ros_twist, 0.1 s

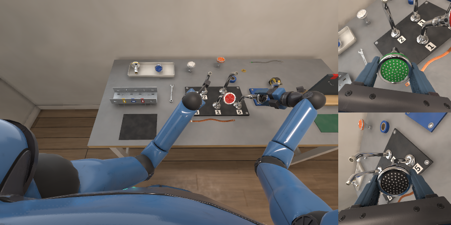R 674 -377 198, 59 39 -71, -32 -69 -65, 64. L 608 -39 197, 69 -13 -71, -52 -77 -36, 64. Base. Camera 103 13 798, 54 10 -84, 19 -98 0

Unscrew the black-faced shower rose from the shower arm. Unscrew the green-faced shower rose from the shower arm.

right_twist: {linear: {x: 0.000, y: 0.000, z: 0.000}, angular: {x: 0.01, y: 0.00, z: 0.03}}
right_gripper: {position: 0.054}
left_twist: {linear: {x: -0.004, y: -0.002, z: 0.000}, angular: {x: -0.05, y: 0.01, z: 0.01}}
left_gripper: {position: 0.054}
cmd_vel: {linear: {x: 0.000, y: 0.000}, angular: {z: 0.00}}
